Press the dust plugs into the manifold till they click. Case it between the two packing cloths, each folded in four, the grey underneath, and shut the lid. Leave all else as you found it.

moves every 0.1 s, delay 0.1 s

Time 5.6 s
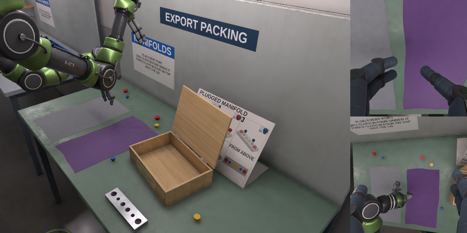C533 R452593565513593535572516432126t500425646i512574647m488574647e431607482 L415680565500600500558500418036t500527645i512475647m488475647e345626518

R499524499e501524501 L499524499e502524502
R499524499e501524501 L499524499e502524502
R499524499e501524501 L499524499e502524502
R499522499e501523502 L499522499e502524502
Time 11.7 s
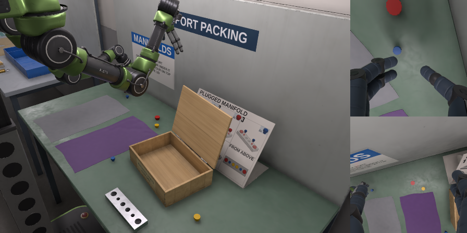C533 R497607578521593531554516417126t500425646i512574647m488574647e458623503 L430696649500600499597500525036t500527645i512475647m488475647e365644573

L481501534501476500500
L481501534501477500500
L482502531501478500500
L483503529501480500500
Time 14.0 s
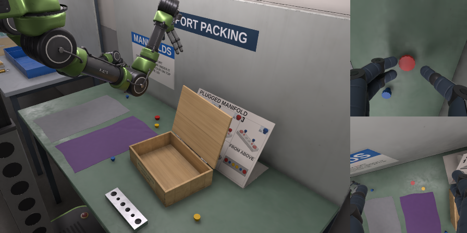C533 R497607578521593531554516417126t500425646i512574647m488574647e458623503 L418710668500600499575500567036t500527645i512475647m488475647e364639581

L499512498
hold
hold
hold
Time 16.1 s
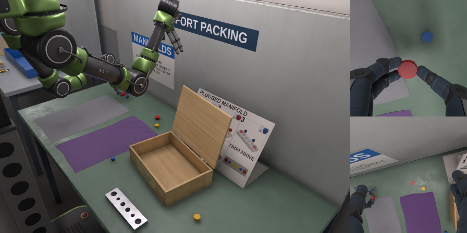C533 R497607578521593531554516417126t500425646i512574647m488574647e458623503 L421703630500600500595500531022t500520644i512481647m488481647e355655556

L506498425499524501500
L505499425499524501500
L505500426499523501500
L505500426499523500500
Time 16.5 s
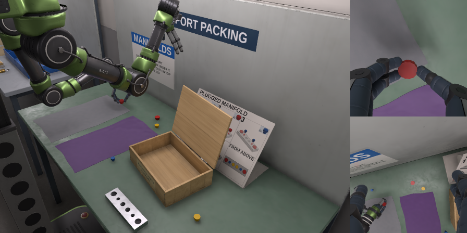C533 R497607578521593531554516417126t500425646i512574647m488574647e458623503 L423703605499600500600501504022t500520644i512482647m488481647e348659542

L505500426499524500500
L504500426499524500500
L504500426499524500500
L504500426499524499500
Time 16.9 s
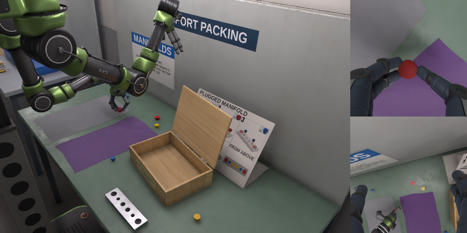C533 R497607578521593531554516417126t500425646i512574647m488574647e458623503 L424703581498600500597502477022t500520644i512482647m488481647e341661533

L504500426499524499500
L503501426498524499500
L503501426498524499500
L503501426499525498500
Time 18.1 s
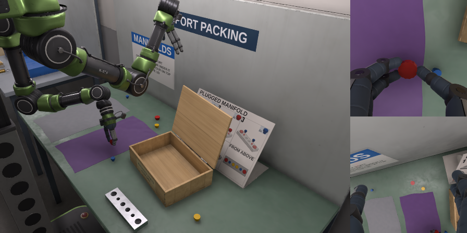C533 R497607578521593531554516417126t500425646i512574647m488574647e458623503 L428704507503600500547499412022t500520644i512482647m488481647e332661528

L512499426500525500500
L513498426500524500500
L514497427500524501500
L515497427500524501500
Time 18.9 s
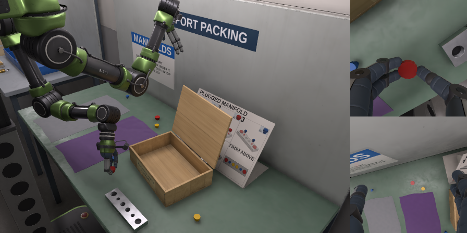C533 R497607577521593531554516417126t500425646i512574647m488574647e458623503 L437703456501600501489501401022t500520644i512482647m488481647e363656513

L512501441499519501500
L509507454500515501500
L506513468500511500500
L502511482
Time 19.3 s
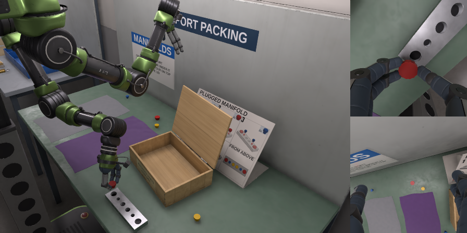C533 R497607577520593531554516417126t500425646i512574647m488574647e458623503 L441705440500600501471501404022t500521645i512482646m488482646e372650505

hold
hold
hold
hold
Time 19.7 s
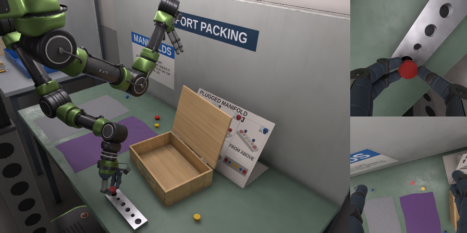C533 R497607577520593531554516417126t500425646i512574647m488574647e458623503 L441707437500600500468500405022t500521645i512482646m488482646e375648501

hold
hold
hold
L498500502
hold
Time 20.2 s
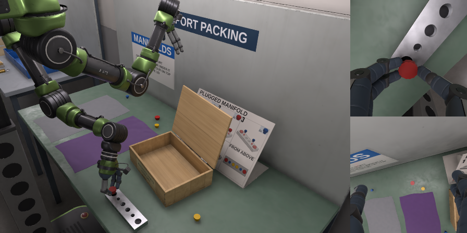C533 R497607577520593531554516417126t500425646i512574647m488574647e458623503 L441707437500600500468500405022t500521645i512482646m488482646e375648502

hold
hold
hold
L500502501
L500505501
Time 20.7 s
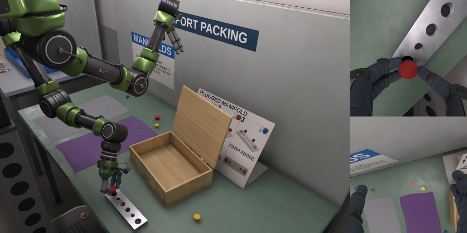C533 R497607577520593531554516417126t500425646i512574647m488574647e458623503 L441707438500600500468500405022t500521645i512482646m488482646e375648502

L500506501
L500507501
L499506500
L499505500
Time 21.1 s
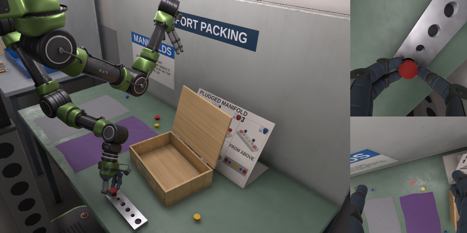C533 R497607577520593531554516417126t500425646i512574647m488574647e458623503 L441709438500600500468500405022t500521645i512482646m488482646e375648502

L499505500
L499504500
L498504500t500494498i500505499m500506499
Lt500493498
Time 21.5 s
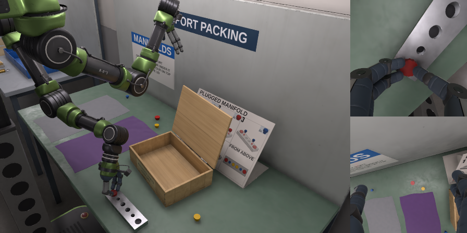C533 R497607578521593531554516417126t500425646i512574647m488574647e458623503 L442710438500600500468500405012t500515643i512486645m488485645e375648502

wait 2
L499500500500500500500
hold
L499500500
hold
L499500500
hold
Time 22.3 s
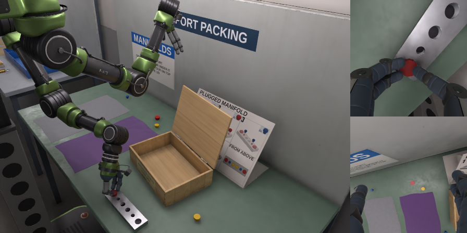C533 R497607577520593531554516417126t500425646i512574647m488574647e458623503 L442710438500600500468500405012t500515643i512486645m488485646e375648502

hold
hold
L499499500
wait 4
Lt500497499i500502499m500504498
Lt500504501i500496501m500498500
Lt500509502i500491501m500493501
Lt500510502m500492501
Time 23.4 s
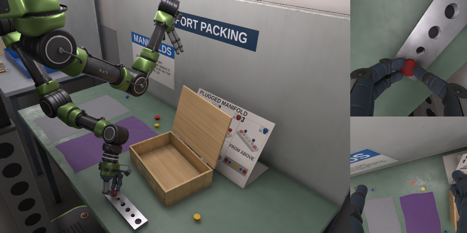C533 R497607577520593531554516417126t500425646i512574647m488574647e458623503 L442710438500600500468500405017t500517644i512484646m488483646e375648502

Lt500509502
Lt500503501
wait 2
L498499500
L497497501
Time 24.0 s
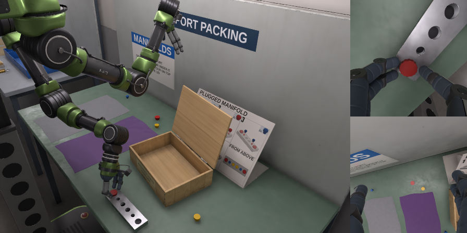C533 R497607577520593531554516417126t500425646i512574647m488574647e458623503 L442710438500600500468500405030t500524646i512478646m488477647e375648502

L497493502
L499490504
L502491509
L504495515
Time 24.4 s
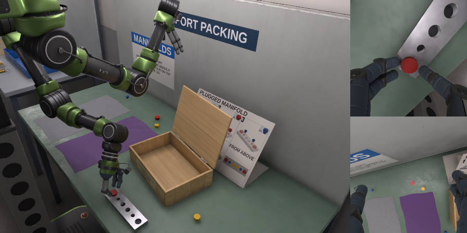C533 R497607577520593531554516417126t500425646i512574647m488574647e458623503 L442708438500600500468500405030t500524646i512478646m488477647e375648502

L504501516
L503506513
L501511508
L500513505
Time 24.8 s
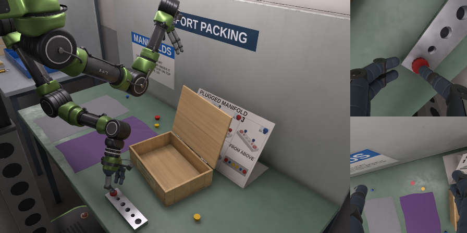C533 R497607577520593531554516417126t500425646i512574647m488574647e458623503 L443708443500600500468500405030t500524646i512478646m488477647e375649504

L500514505
L500519506501500500500
L500521507
L500522507t500499501
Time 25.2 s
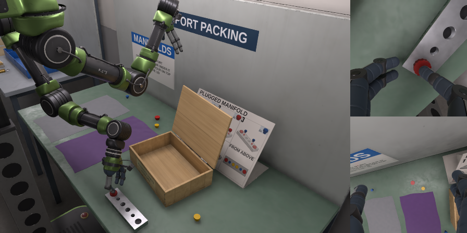C533 R496606578521593531554516417126t500425646i512574647m488574647e458623503 L444710444500600497467497406031t500525644i512478646m488477647e375649505

hold
hold
L499515504t500497502
L498509501
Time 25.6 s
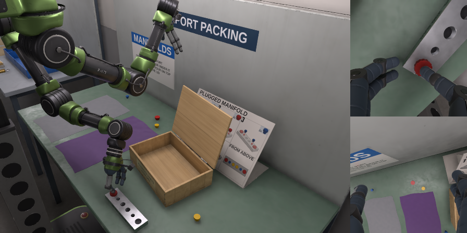C533 R497607578521593531554515417126t500425646i512574647m488574647e458623503 L444710444499600495467495406032t500526644i512478646m488477647e376649505

L498503499t500496502
L497498498t500495502
L497497498
Lt500496501
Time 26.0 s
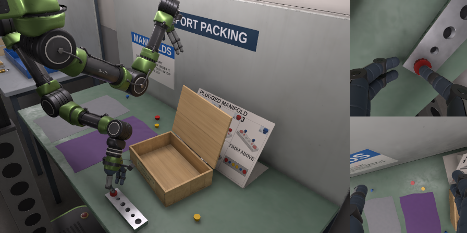C533 R497607578520593531554516417126t500425646i512574647m488574647e458623503 L444709444499600498468498405030t500524647i512478646m488477647e375649505

L498499500
hold
Lt500499499
hold
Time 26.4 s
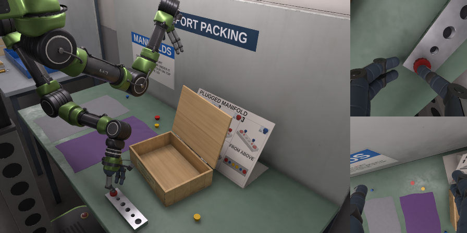C533 R497607577520593531554516417126t500425646i512574647m488574647e458623503 L443709444500600500468500405027t500521647i512478646m488477647e375649504

R497503501500500501500t500507500i500493500m500493500 L499493500t500501499
R496511502499500504500t500512500i500488500m500488500 L499480500500500498500t500502499
R493523505496500507500t500511500i500489500m500489500 L492471507500500496500
R489539509491501508500t500511499i500490499m500490499 L479471521500500494500t500502500
R486552511487503508500t500511500i500489500m500489500 L466480535499500492500
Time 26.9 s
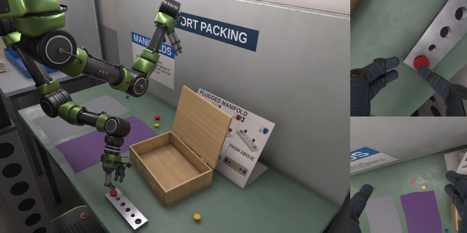C533 R497610578517594530553517417110t500436646i512563647m488563647e458623502 L443704444502600500468501405029t500523645i512478646m488477647e373650505

R485561511485506509500t500511500i500489500m500489500 L458492546498500492500
R487564508485510510500t500512500i500488500m500488500 L454501551497500492500
R491564502486513511500t500511500i500489500m500489500 L453506553497500492500
R493564498488515511500t500511500i500489500m500489500 L453506554497500492500
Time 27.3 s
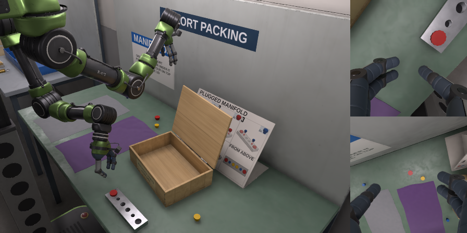C533 R492631581506599512545508411081t500450646i512548647m488548647e453627503 L430700460512599497468501405030t500524646i512478646m488477647e351659520

R493564496490517510500t500512500i500488500m500488500 L454505554497500493500
R490565497492517507500t500512500i500488500m500488500 L456501555498500493500
R486566497494517504500t500512500i500488500m500488500 L457498556498500493500
R483566498496516502500t500502500i500499500m500499500 L458495557499500494500
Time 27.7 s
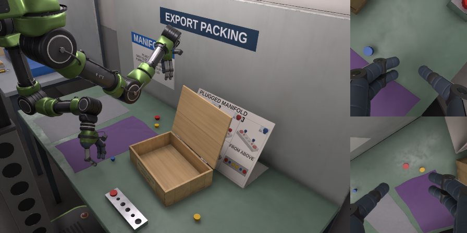C533 R490653580496600500527501404054t500464646i512535647m488535647e448633499 L416701478521598493468500405030t500524646i512478646m488477647e328660531

R480565499498515499500t500509498i500493499m500493499 L459492557499500494500
R478564500500514498500t500505500i500494500m500494500 L460490557500500494500
R477564500501513497500t500510498i500492499m500492499 L461490556500500494500
R478562500501512496500t500501500i500498500m500498500 L462490554501500494500
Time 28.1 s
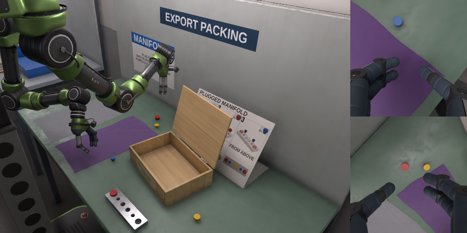C533 R483675581496600498510498400039t500472645i512528647m488528647e440641493 L403698498528596491468501405030t500524646i512478646m488477647e306656531

R480557499501511496500t500505499i500496499m500496499 L464490550503500494500
R483551499502510497500t500498501i500500501m500500501 L468491544504499494500
R487545499502507498500 L472492537504499495500
R491534499501505498500 L479494528503499497500
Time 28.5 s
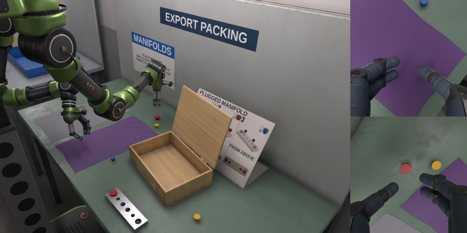C533 R477694581499600499497499400033t500475645i512525647m488525647e433647489 L391695514535593493468505405030t500524646i512478646m488477647e292650519

R496520499 L487497516
Ri500500499m500500499 L494499507
hold
hold
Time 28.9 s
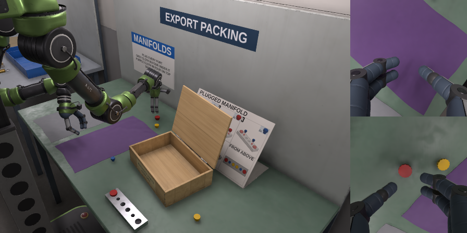C533 R475701581501600500494500400035t500473645i512526647m488526647e432647488 L387694520537593495469507405030t500524646i512478646m488477647e291648513

hold
R499499499
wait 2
L501500498
hold
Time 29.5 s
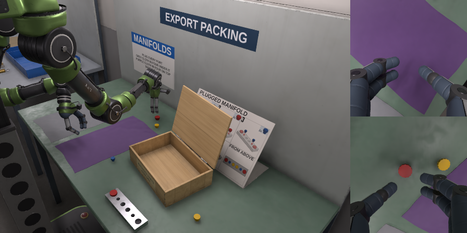C533 R475701581501600500494500400035t500473645i512526646m488526646e432647488 L387694520537593495469507405030t500524646i512478646m488477647e290648513

hold
hold
R502510502
R505520504
R506527505
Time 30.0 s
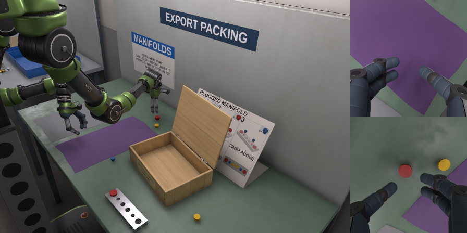C533 R476703581501600500494500400035t500473645i512526646m488526646e433647489 L387694520536593495469507405030t500524646i512478646m488477647e291648514

R504528504
R502525502
R500521500
R500513499501500500500
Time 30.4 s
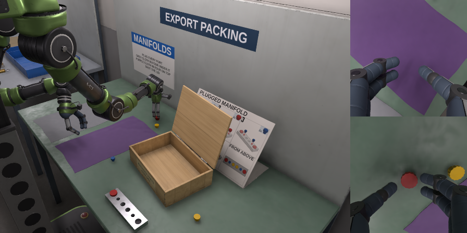C533 R477712583500600499494499400035t500473645i512526646m488526646e434645491 L388694520536593495469507405030t500524646i512478646m488477647e291648514

hold
hold
hold
hold
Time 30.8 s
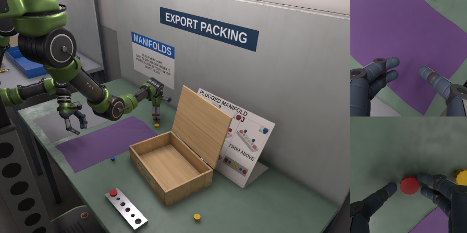C533 R477715583500600500494500400035t500473645i512526646m488526646e434645491 L388694520537593495469507405030t500524646i512478646m488477647e290648514

hold
hold
R500499499
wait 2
Rt500505500i500496500m500496500
R501500500
Rt500505500i500496500m500496500
Rt500505500i500496500m500496500
Rt500505500i500496500m500496500
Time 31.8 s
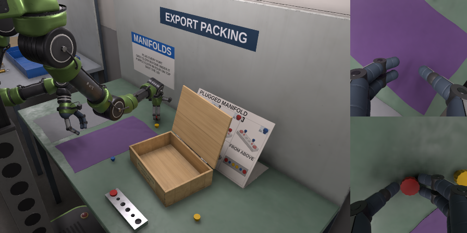C533 R478715583500600500494500400027t500478645i512522646m488522646e434645491 L388694520537593495469507405030t500524646i512478646m488477647e291648514

R500497498t500501500i500496500m500501500
R499487498502500501500t500501499i500501500m500499500
R499475495503500501500t500506498i500497499m500496499
R499467481504501501500t500510496i500494498m500492498
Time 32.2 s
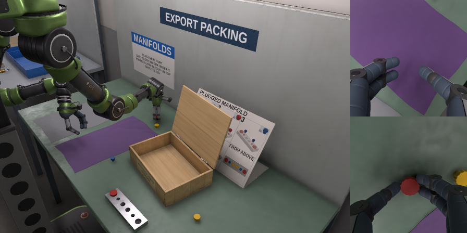C533 R478714583500600500494500400025t500479646i512520647m488522647e434645490 L388694520536593495469507405030t500524646i512478646m488477647e291648514

R499464464504502501500
R499467448504503501500t500509497i500493498m500492498
R498470439503503501500t500509497i500492497m500491497
R498474433503503500500t500510497i500491497m500489497
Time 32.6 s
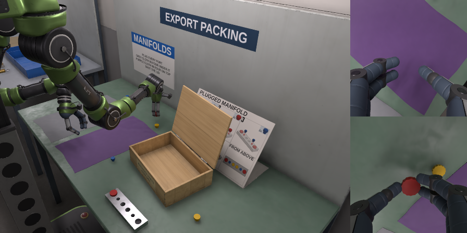C533 R477703574499600505492505400022t500482644i512520646m488522646e431651480 L388694520537593495469507405030t500524646i512478646m488477647e290648514

R498476432502504500500t500511496
R498478431502504500500
R498480431501504501500
R498481431501504501500
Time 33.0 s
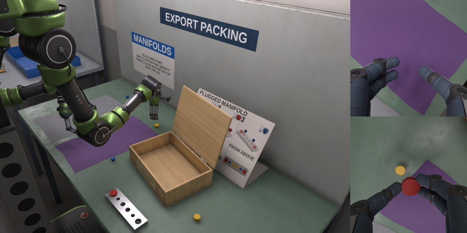C533 R477694549500600509487509401022t500482644i512520646m488521646e421659459 L388694520537593495469507405030t500524646i512478646m488477647e291648514

R499482431500505501500
R499483430500506501500
R500485430500507502500
R501486430500507502500
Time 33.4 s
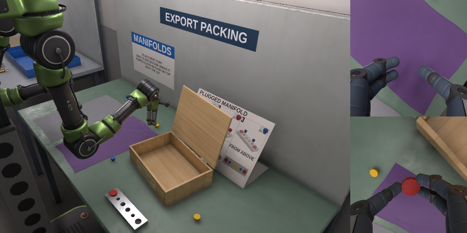C533 R476688527499599511481510402021t500482644i512520646m488521646e411661447 L388694520536593495469507405030t500524646i512478646m488477647e291648514

R501487430499508503500
R502489430498509503500
R502491430498510504500
R503492429497511504500
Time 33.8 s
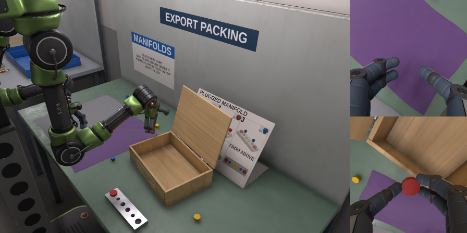C533 R476683504497599511472510404021t500482644i512520646m488521646e401660442 L388694520537593495469507405030t500524646i512478646m488477647e291648514

R504494429497511504500
R505496429496512505500
R504498429495513505500
R503501429495513504500
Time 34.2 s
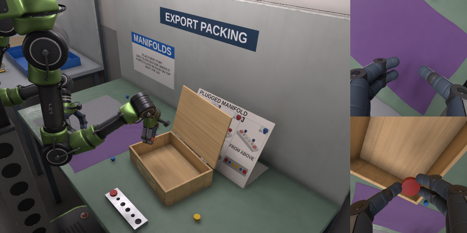C533 R477681480493599509459505409021t500482644i512520646m488521646e396660443 L387694520537593495469507405030t500524646i512478646m488477647e291648514

R502504429495513503500
R500507429495513502500
R499510430495512502500
R497514431496512501500
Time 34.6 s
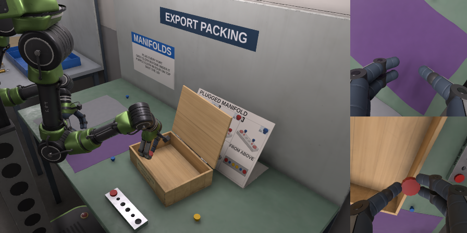C533 R478682460491599506448500415021t500482644i512520646m488521646e394660446 L388694520537593495469507405030t500524646i512478646m488477647e291648514

R495518431496511499500
R493523432496511498500
R491526434496510497500t500510497i500491497m500489496
R490529436497510496500
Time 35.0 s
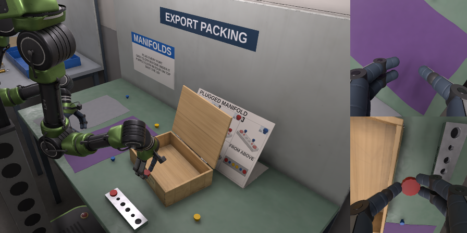C533 R476688434493600503436498423021t500482644i512520646m488521646e394659453 L388694520537593495469507405030t500524646i512478646m488477647e291648514

R489530438497509495500
R489531443498508496500
R490530450498507496500
R493530462498506497500
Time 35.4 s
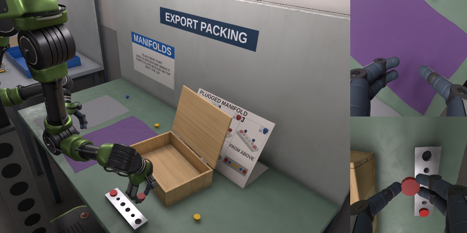C533 R472698415498600502428500430021t500481645i512519646m488520646e397659456 L387694520537593495469507405030t500524646i512478646m488477647e291648514

R495528474
R497520486
hold
hold
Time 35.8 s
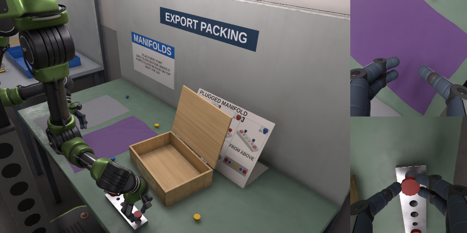C533 R470706406500600501425500433021t500481645i512519646m488520646e398660456 L388694520537593495469507405030t500524646i512478646m488477647e291648514

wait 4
R500500500
hold
hold
R500502500
R500505500
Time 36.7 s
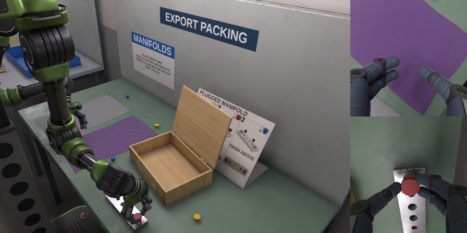C533 R470707406500600500425500433021t500481645i512519646m488520646e398660456 L388694520537593495469507405030t500524646i512478646m488477647e291648514

R500507501
R499508501
R499507500
R499506500
